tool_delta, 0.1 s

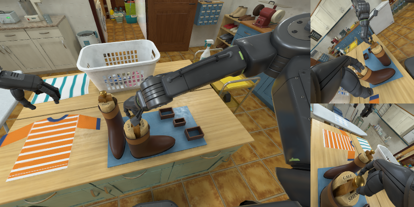R -80 392 281, 0 100 0, -78 0 63, 13, tips 6 21 105, 20 56 106, 5 37 59, -8 35 52, -18 34 47. L -353 297 268, 0 100 -1, -89 0 -47, 52, tips 13 -7 105, 20 -72 105, 6 -72 105, -8 -34 55, -18 -33 50. Base. Head -6 48. Camera 716, 0 74 67, 100 0 0

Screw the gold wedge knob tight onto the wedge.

R500500500500500500487t511517495i495486495m500500500l500500499 L500500500500500500501t500500500i500500500m500500500r500500500l500500500 B500500500 E500500
